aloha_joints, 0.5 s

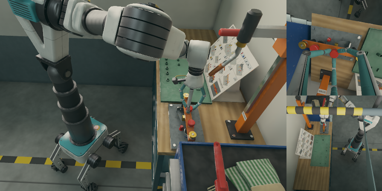R joints 54 121 -87 127 82 -61 1, 179 -640 908, -6 -9 -99, 98 16 -8, 24, tips 0 -18 199, 15 9 197, -17 9 199. Torso joints 401. Base. Camera -421 -735 1583, 60 34 -72, 51 -86 2
[0.947, 2.111, -1.516, 2.217, 1.424, -1.057, 0.023, 0.14, 0.000, -0.018, 0.199, 0.015, 0.009, 0.197, -0.017, 0.009, 0.199, 0.401, 0.000, 0.000, 0.000]

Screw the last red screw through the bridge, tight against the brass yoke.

[1.013, 2.117, -1.561, 2.220, 1.403, -1.068, 1.295, 0.13, 0.000, 0.008, 0.189, -0.019, -0.008, 0.182, 0.019, -0.013, 0.179, 0.401, 0.000, 0.000, 0.000]
